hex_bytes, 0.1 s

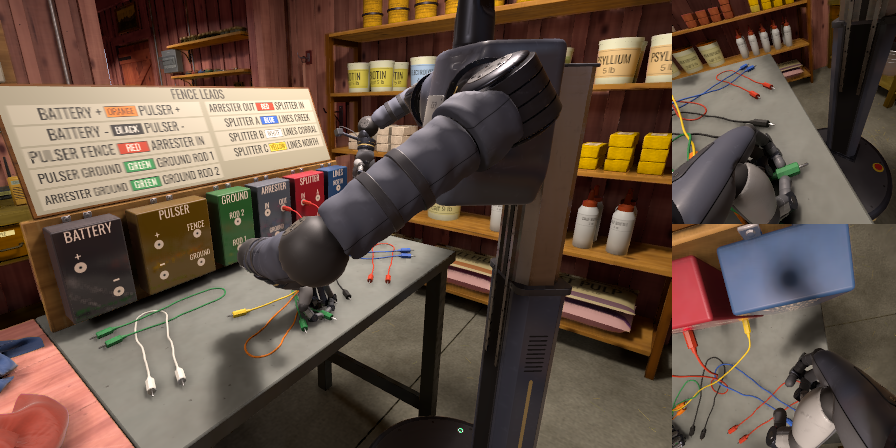R 69 277 1245, -8 49 -87, -11 86 50, 17, tips 18 24 106, 17 69 107, 7 44 74, -10 40 66, -22 39 60. L -33 474 752, 34 91 -25, -60 1 -80, 2, tips 18 -34 106, 18 -58 108, 7 -43 67, -9 -40 59, -21 -40 53. Base. Camera 471, -1 31 95, 100 2 0

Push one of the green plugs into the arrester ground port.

800800800800800800D258008008008008008008008008008008008008008008008087FE7EA800800800FFF8027ED7F68048187ED800800800800800800800800800800800800
